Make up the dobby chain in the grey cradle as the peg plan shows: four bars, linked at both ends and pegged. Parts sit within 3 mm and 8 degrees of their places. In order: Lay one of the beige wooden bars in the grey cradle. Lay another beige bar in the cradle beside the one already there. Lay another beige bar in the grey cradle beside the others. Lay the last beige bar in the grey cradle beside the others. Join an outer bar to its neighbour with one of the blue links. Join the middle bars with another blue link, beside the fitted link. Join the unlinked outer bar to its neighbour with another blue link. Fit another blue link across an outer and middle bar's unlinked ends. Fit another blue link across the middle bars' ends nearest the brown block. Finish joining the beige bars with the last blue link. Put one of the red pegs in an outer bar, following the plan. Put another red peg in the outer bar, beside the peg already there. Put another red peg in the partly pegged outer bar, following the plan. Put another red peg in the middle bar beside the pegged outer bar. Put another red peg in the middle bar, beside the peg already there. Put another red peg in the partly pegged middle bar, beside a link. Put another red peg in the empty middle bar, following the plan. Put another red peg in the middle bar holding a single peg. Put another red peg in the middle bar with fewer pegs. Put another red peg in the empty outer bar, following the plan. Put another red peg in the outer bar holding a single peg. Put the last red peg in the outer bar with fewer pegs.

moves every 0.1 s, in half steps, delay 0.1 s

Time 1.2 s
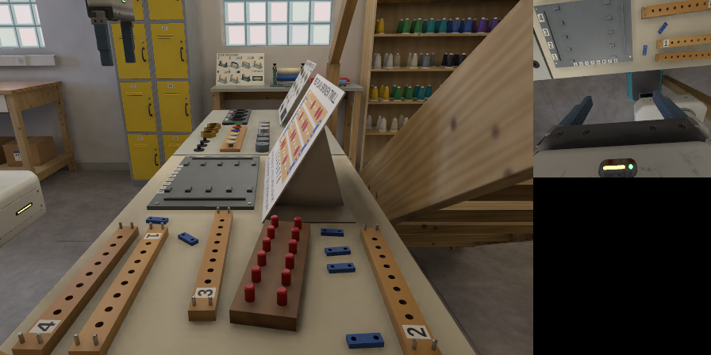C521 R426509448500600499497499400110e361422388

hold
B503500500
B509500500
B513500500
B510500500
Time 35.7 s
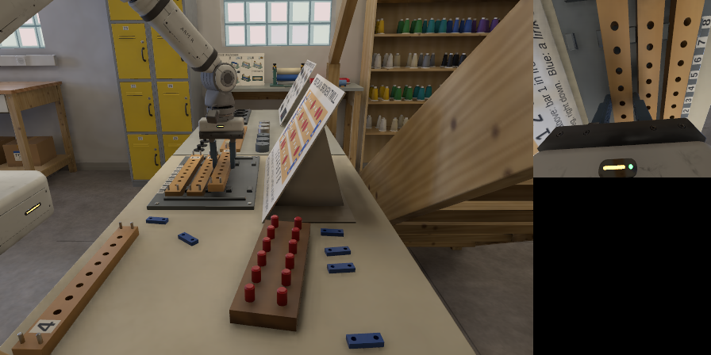C521 R473578480500600500400500503036e418459434

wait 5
R500502500
R498506499
R498510499
R498510499
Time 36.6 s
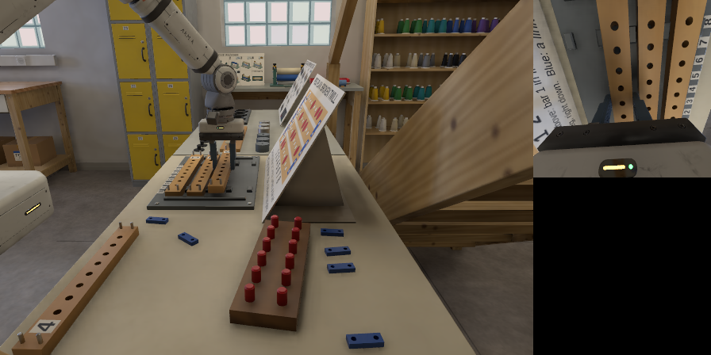C521 R473579480500600500400500503036e419459434

R500510500
R500510500
R500510500
R500510500
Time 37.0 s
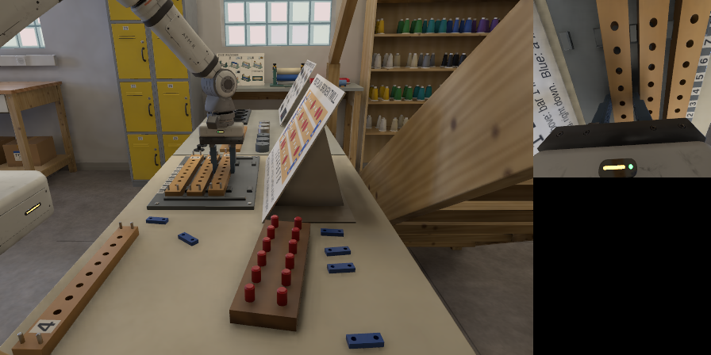C521 R473582480500600500400500503036e420461434

R500508500
hold
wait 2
R500502500500500500514
R500500500500500500505
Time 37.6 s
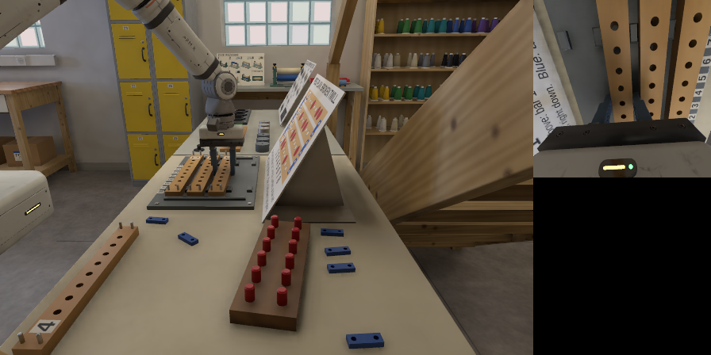C521 R473583480500600500400500502036e420462435

hold
hold
hold
R500500500
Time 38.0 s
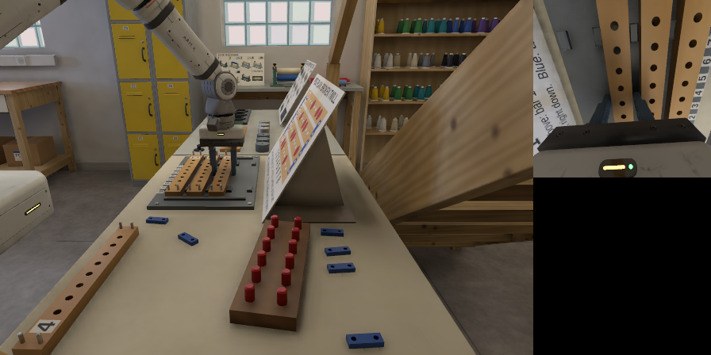C521 R473583480500600500400500502041e420462435

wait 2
R498476499
R498452493
R487438468
R477444438500500500506
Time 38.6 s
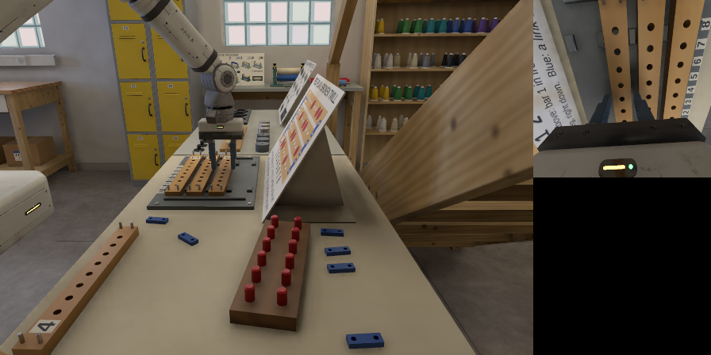C521 R472577479500600500400500502041e418459434

R470462414
R465482403
R464494398
R466498396500502500500
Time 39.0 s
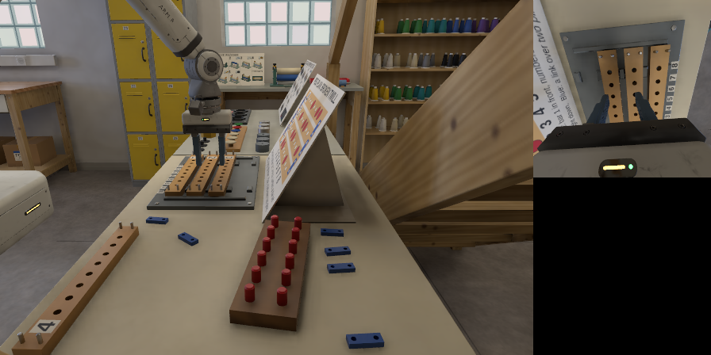C521 R466570461500600500400500502047e413447423

R463500397
R463500397
R463500397
R463500397
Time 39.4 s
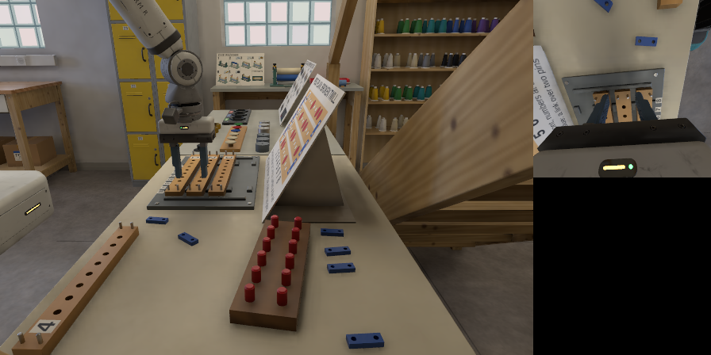C521 R458570439500600501400500503047e408439411

R464500398
R464498398
R463498397497502500500
R463500397
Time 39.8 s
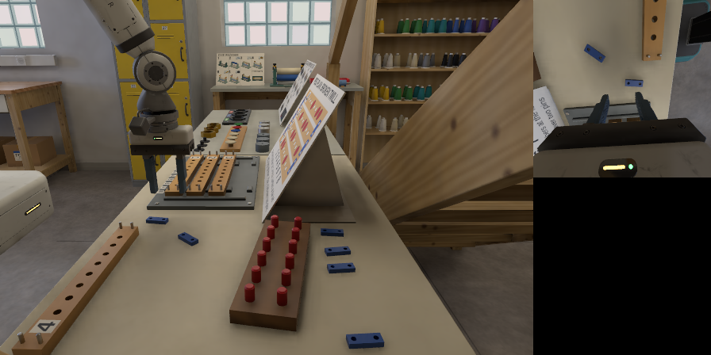C521 R450570417500600501400500503047e403433400

R464500398
R466500396
R466500396
R463500397
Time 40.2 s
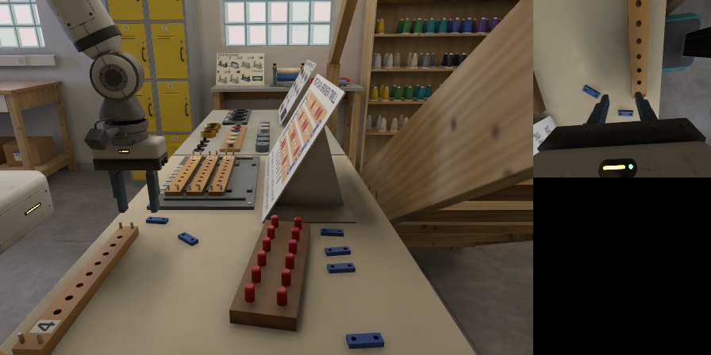C521 R443570395500600501400500504047e398430390

R464504398
R468510400
R473522417
R479530439
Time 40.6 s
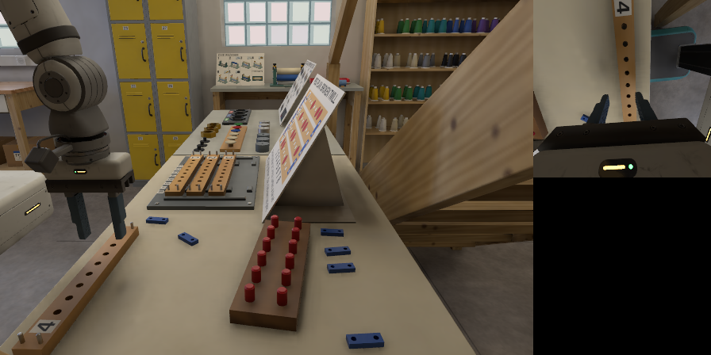C521 R435571375500600501400500504047e395428380

R490530467
R498524489
R501514498
R500506500
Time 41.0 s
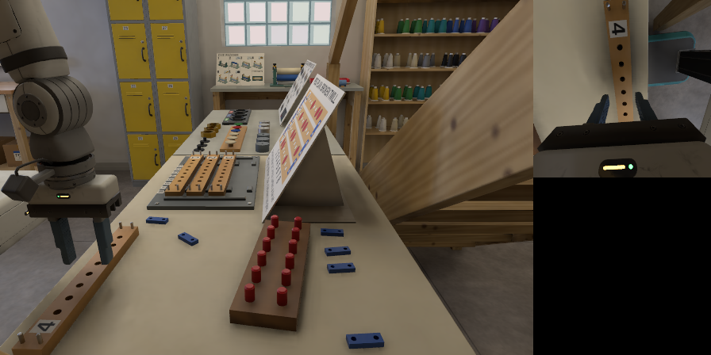C521 R433577369500600501400500504047e400431375

R500502500
hold
hold
hold
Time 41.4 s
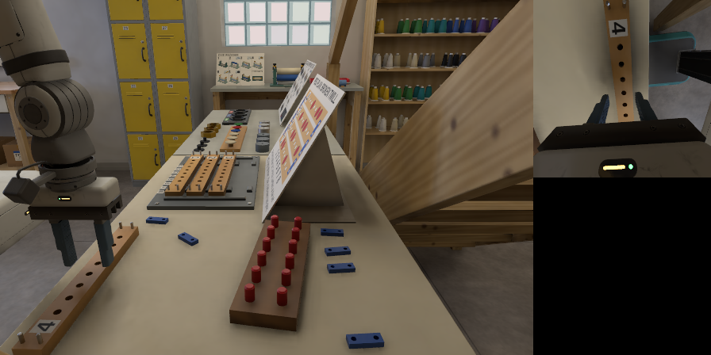C521 R433577369500600500400500504047e401431375

hold
R500502500
R499506502
R497510500
R497512500
R499512502
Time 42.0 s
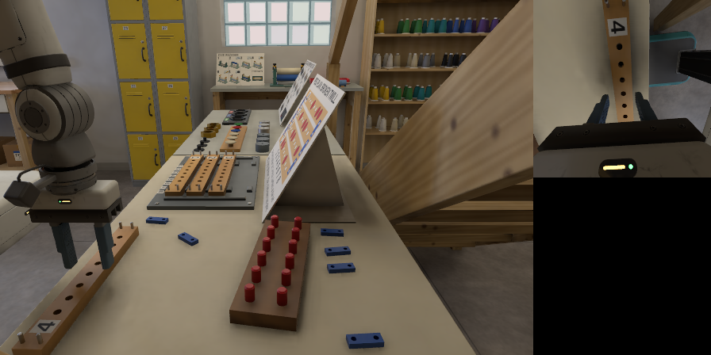C521 R433579369500600500400500504047e403432375

R498512503500502500500
R498512503
R497510500
R500510500
